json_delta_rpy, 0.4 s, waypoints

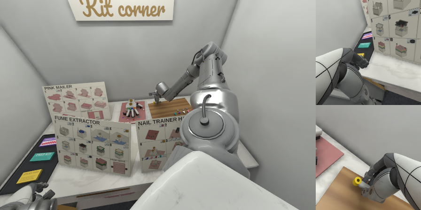R 549 -643 60, 0 0 -100, 74 -67 0, 11, tips 16 37 134, 26 63 136, 6 64 135, -11 45 62. L 468 134 133, 0 0 -100, -100 0 0, 104, tips 9 10 133, 25 -112 135, 6 -113 135, -11 -113 131. Base. Head -53 41. Camera 105 -70 659, 45 -60 -66, -80 -61 0

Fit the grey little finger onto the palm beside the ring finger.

{"right": {"position": {"x": -14.5, "y": 6.7, "z": 3.0}, "rotation": {"roll": -0.7, "pitch": 0.2, "yaw": -17.5}, "grip": 0.00, "thumb": {"thumb_x": 1.0, "thumb_y": 22.0, "thumb_z": -8.0}, "index": {"index_x": -2.3, "index_y": -11.8, "index_z": -4.1}, "middle": {"middle_x": -0.5, "middle_y": -9.7, "middle_z": -4.4}, "ring": {"ring_x": 0.0, "ring_y": 2.2, "ring_z": -1.4}}, "left": {"position": {"x": -0.1, "y": 0.1, "z": 0.0}}, "head": {"pan": 0.1, "tilt": 0.0}}
